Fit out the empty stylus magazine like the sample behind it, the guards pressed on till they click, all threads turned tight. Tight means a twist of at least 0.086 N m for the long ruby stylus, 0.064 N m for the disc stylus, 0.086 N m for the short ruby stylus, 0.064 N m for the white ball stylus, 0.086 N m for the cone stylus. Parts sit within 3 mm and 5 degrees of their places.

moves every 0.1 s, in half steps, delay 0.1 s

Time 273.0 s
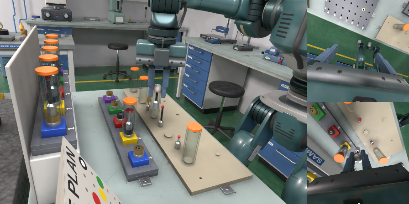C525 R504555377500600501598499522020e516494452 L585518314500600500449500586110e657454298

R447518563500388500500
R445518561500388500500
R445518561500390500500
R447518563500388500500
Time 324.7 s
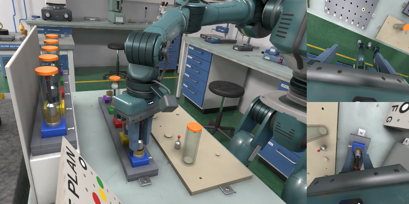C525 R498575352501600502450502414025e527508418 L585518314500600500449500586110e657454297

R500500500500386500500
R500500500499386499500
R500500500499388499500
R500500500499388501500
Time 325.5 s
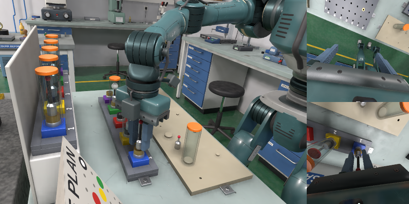C525 R498575352500600501591500459025e527508418 L585518314500600500449500586110e657454297

R500500500499388499500
R500500500499386499500
R499500501500386500500
R500498500500386500500
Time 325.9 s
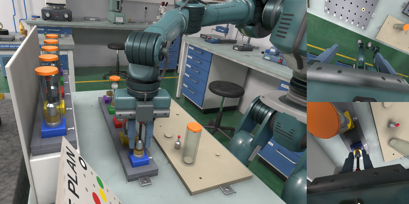C525 R498575352501600501592499539025e527508419 L585518314500600500449500586110e657454297

R500498500500386500500
R500500500500388500500
R500500500500388500500
R500500500500386500500
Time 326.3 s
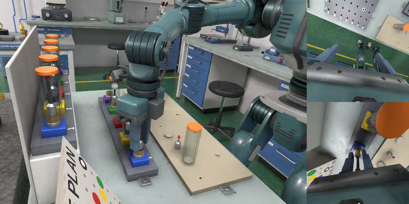C525 R498575352500600501534499594025e527508419 L585518314500600500449500586110e657454297

R500500500499386499500
R500500500499386499500
R500500500500388500500
R500500500500388500500
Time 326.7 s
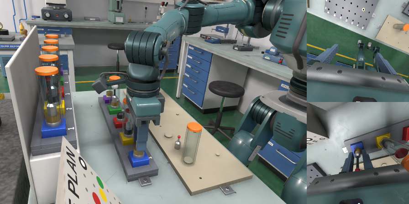C525 R498575352501600501453499588025e527508419 L585518314500600500449500586110e657454297

R500500500500394500486
R500500500500436500500
R500500500500490500500
R500500500500548500500
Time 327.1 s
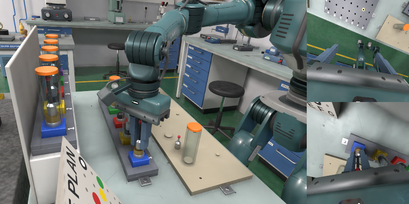C525 R498575352501600501419500558015e527509419 L585518314500600500449500586110e657454297

R500500500500590500500
R500500500500608500496
R500502500500612500500
R500502500500614500500
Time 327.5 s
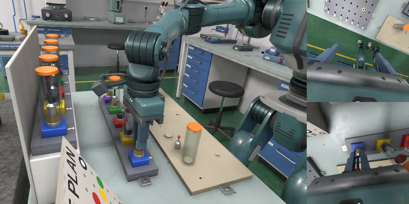C525 R498575352501600501477499597015e527509419 L585518314500600500449500586110e657454297

R500502500501614501500
R500502500501612501500
R500502500500612500500
R500502500500614500500
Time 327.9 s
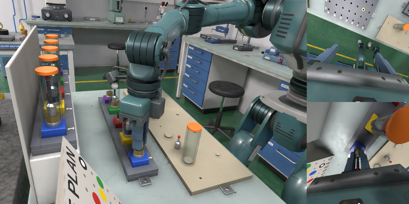C525 R498575351500600501556499583015e527509419 L585518314500600500449500586110e657454297

R500502500500614500500
R500502500501614499500
R500502500501614499500e503494497
R500502500501612501500
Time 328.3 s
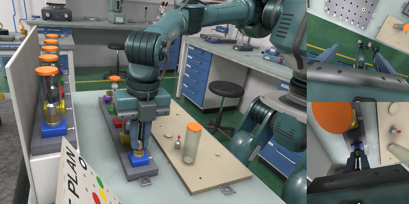C525 R498575351501600501599499514015e527508418 L585517314500600500449500586110e657454297

R500502500501612501500
R500502500500612500500
R500502500500612500500
R500502500500614500500
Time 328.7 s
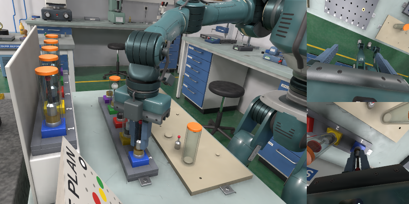C525 R498575351500600501578500437015e527508418 L585518314500600500449500586110e657454297

R500502500500614500500
R500502500501612499500
R500502500501612499500
R500502500500614500500
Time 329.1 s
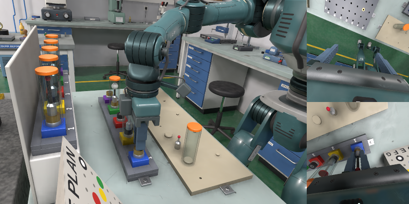C525 R498575351501600501506501400015e527508418 L585518314500600500449500586110e657454297

R500502500500612500500
R500502500500612500500
R500502500500614500500
R500502500501614499500
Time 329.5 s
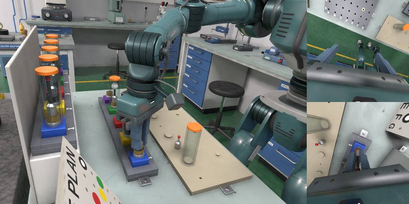C525 R498575352500600501430501428015e527507419 L585518314500600500449500586110e657454297

R500502500501612499500
R500502500500612500500
R500502500501606501500
R500502500501568499500
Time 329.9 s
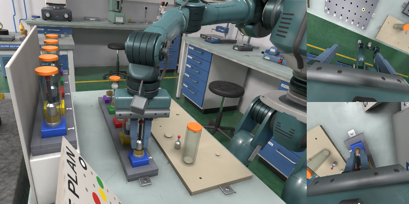C525 R498575352500600501400500500015e527507418 L585518314500600500449500586110e657454297

R500502500501526499500
R500502500500504500500
hold
hold
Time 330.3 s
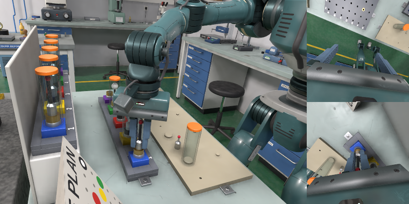C525 R498575352500600501401500512015e527507418 L585518314500600500449500586110e657454297

R500502500500454500510
R500502500500408500500
R500502500500388500500
R500500500500386500500
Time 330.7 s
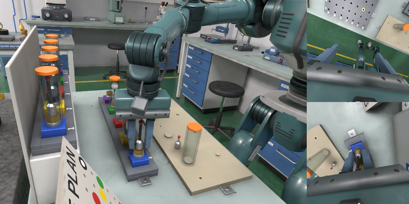C525 R498576352500600501408501460025e527508418 L585518314500600500449500586110e657454297

R500498500500386500500
R500498500500386500500
R500500500500386500500
R500500500500388500500
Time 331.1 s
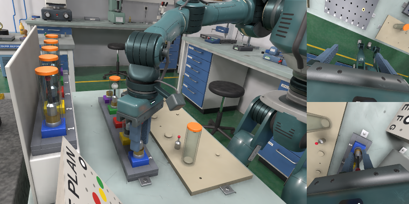C525 R498576352500600501468502405025e527508418 L585518314500600500449500586110e657454297

R499500499499386499500
R499500499499388499500
R500500500500386500500
R500500500500386500500
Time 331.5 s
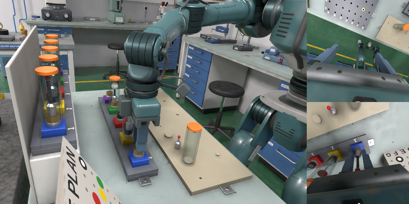C525 R498576351501600501548501412025e527508418 L585518314500600500449500586110e657454297

R500498500500386500500
R500500500500386500500
R500500500499388499500
R500500500499386499500
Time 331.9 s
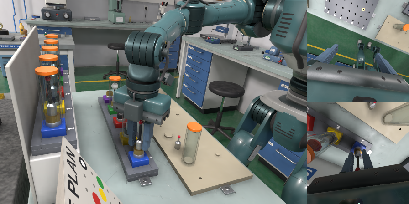C525 R498576351501600502597500476025e527508418 L585518314500600500449500586110e657454297

R500500500500386500500
R500500500500386500500
R500500500499386499500
R500500500499386499500
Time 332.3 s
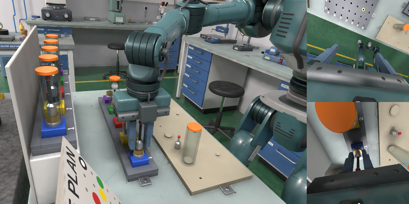C525 R498576351501600502583498556025e527508418 L585518314500600500449500586110e657454297

R500500500500386500500
R500498500500388500500
R500498500500388500500
R500500500499386499500
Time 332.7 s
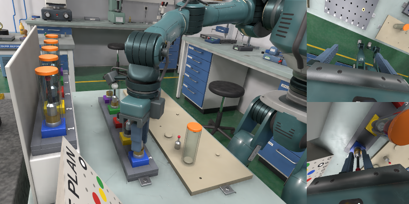C525 R498575351501600502514498599025e527508418 L585518314500600500449500586110e657454297

R500500500499388499500
R500500500500388500500
R500500500499388501500
R500500500500394500486
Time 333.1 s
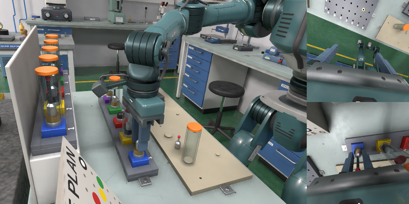C525 R498575351500600501437499578025e527509419 L585518314500600500449500586110e657454297

R499500501500436500500
R501500499500488500500
R500500500500546500500
R500502500500590500500
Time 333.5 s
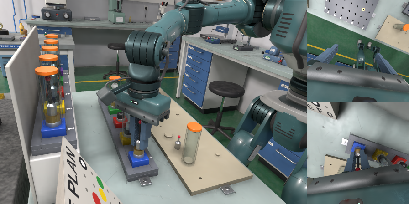C525 R498575351500600501427499568015e527509418 L585518314500600500449500586110e657454297

R500502500500608500496
R500502500500612500500
R500502500500614500500
R500504500500612500500
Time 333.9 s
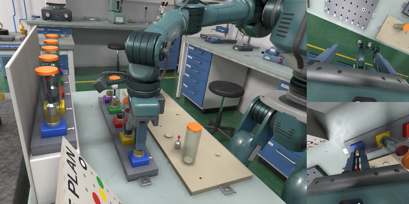C525 R498575351500600501499499600015e527509419 L585518314500600500449500586110e657454297

R500504500500612500500
R500504500500612500500
R500504500501612499500
R500504500501612499500
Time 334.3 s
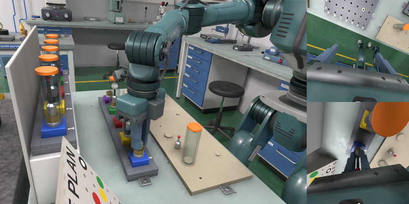C525 R498575351501600501573499569015e527509418 L585518314500600500449500586110e657454297

R500504500501612501505
R500504500501612501500e500494497
R500504500500614500500
R500504500500612500500
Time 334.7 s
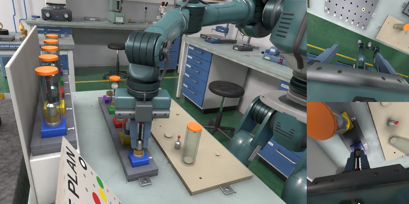C525 R498575351500600501600500494015e527508418 L585518314500600500449500586110e657454297

R500504500500614500500
R500504500500612500500
R500504500501614499500
R500504500501612499500
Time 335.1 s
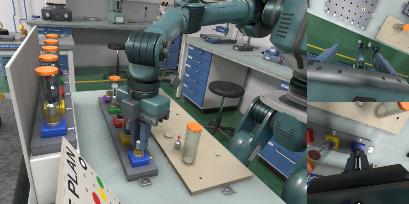C525 R498575351501600501563500422015e527508418 L585517314500600500449500586110e657454297

R500504500500612500500
R500504500501612501500
R500504500501614499500
R500504500501612499500
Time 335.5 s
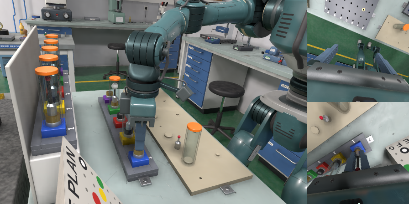C525 R498575351501600501485501401015e527508418 L585517314500600500449500586110e657454297

R500504500500612500500
R500504500500612500500
R500504500500612500500
R500504500501614499500
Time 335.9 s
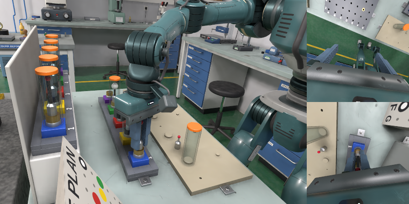C525 R498575351500600501418501443015e527507419 L585518314500600500449500586110e657454297

R500504500501612499500
R500504500500604500500
R500504500500568500500
hold
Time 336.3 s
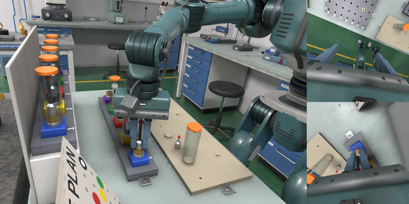C525 R498576351500600501400500509015e527507418 L585517314500600500449500586110e657454297

hold
hold
R500504500500454500510
R500504500500408500500
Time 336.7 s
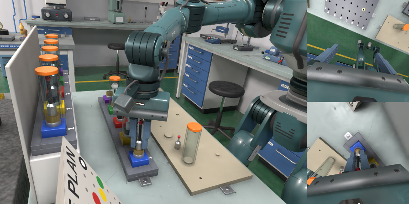C525 R498576352500600501400500499018e527507418 L585518314500600500449500586110e657454297

R500502500500388500500
R500498500500386500500
R500498500500386500500
R500500500500386500500
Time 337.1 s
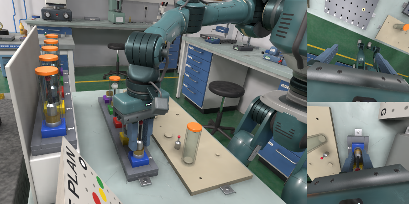C525 R498576352501600501433501426025e527508418 L585518314500600500449500586110e657454297

R500500500500386500500
R500500500500386500500
R500500500499386499500
R500500500499386499500
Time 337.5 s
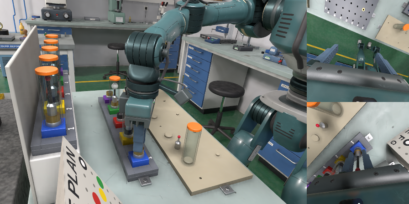C525 R498576352501600501510501400025e527508418 L585518314500600500449500586110e657454297

R500500500500386500500
R500500500500386500500
R500500500500388500500
R500500500500386500500
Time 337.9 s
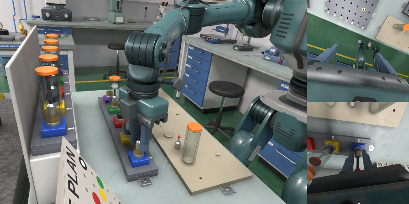C525 R498576352501600502580500440025e527508418 L585518314500600500449500586110e657454297

R500500500499386499500
R500500500499386499500
R500500500500388500500
R500500500500388500500
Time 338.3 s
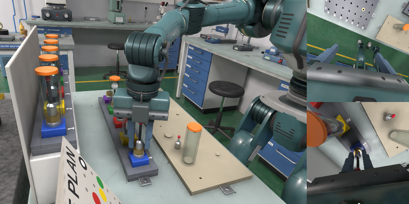C525 R498576352501600502598499518025e527508418 L585518314500600500449500586110e657454297

R500498500499386499500
R500498500499386499500
R500500500500386500500
R500500500500386500500
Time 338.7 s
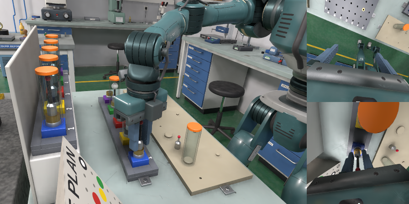C525 R498576352501600502553498585025e527508418 L585518314500600500449500586110e657454297

R500500500500388500500
R500500500499388499500
R500500500499386499500
R500500500500386500500
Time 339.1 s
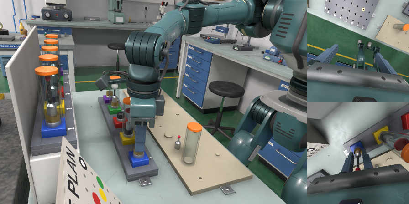C525 R498576352501600501473499596025e527509418 L585518314500600500449500586110e657454297

R500500500500386500500
R500500500500394500486
R500500500500438500500
R500500500500488500500
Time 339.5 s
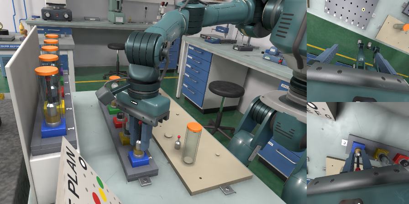C525 R498576352500600502418499557016e527509418 L585518314500600500449500586110e657454297

R500500500500546500500
R500500500500590500500
R500502500500610500496
R500502500500614500505
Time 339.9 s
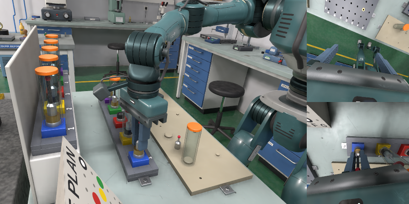C525 R498576352501600501458499591015e527509418 L585518314500600500449500586110e657454297

R500502500500612500500
R500502500500612500500
R500502500500612500500
R499504501501614501500
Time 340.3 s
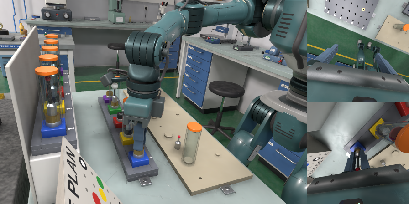C525 R498576351501600501539499592015e527509419 L585518314500600500449500586110e657454297

R499504501501612501500
R499504501500614500500
R499504501501614499500
R500504500501612499500e503494497
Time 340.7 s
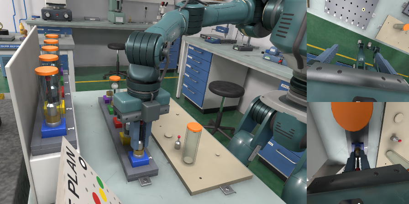C525 R498576351501600501594499534015e527509419 L585518314500600500449500586110e657454297

R500504500501612501500
R500504500501612501500
R500502500501612499500
R500502500501614499500
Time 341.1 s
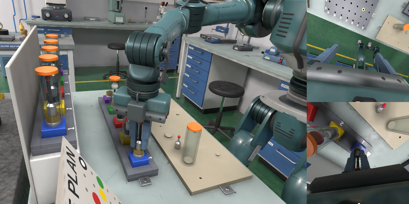C525 R498576351501600501589500454015e527508418 L585518314500600500449500586110e657454297

R500504500500614500500
R501504501501612501500
R500502500500612500500
R500502500501612499500
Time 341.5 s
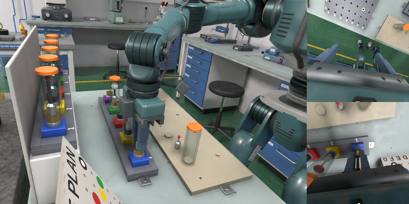C525 R498576351500600501527501404015e527508418 L585518314500600500449500586110e657454297

R500502500501614499500
R500504500500614500500
R500504500500612500500
R500502500500612500500
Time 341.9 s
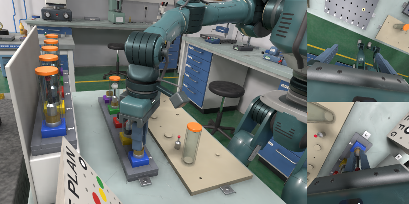C525 R498576352500600501447501415015e527508418 L585517314500600500449500586110e657454297

R500502500501614499500
R500502500501614499500
R500504500500612500500
R500504500501606501500
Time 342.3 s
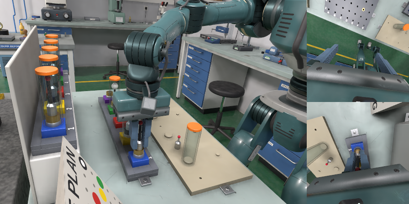C525 R498576352501600501402501481015e527508418 L585517314500600500449500586110e657454297

R500502500500568500500
hold
R500502500500504500500
hold
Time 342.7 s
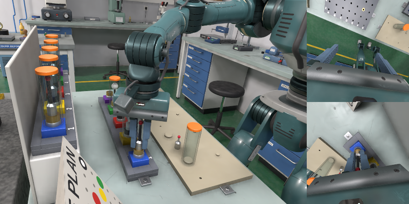C525 R498576352500600501401500512015e527507418 L585518314500600500449500586110e657454297

hold
R500502500501456499510
R500502500501414499500
R501502499500398500500
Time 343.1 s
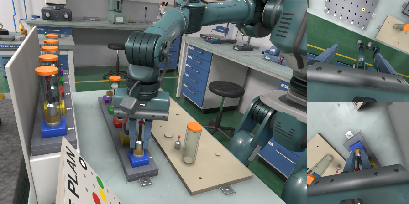C525 R498576352501600502402501481025e527508418 L585518314500600500449500586110e657454297

R500500500497398500500
R500498500499396499500
R499498499500396500500
R500500497500396500500
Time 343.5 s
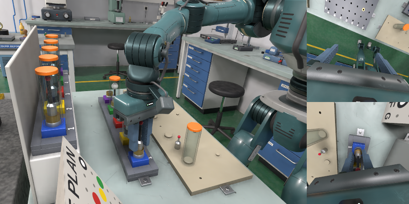C525 R498576351501600501441502419025e527508418 L585518314500600500449500586110e657454297

R500500500500398500500
R500500500500398500500
R500498500499398501500
R500500500499398499500
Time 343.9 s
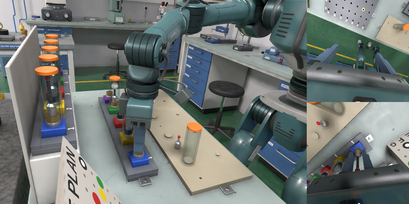C525 R498576351500600501512501401025e527508418 L585518314500600500449500586110e657454297

R499500501499396499500
R500500500500396500500
R500500500499396501500
R500500500500398500500
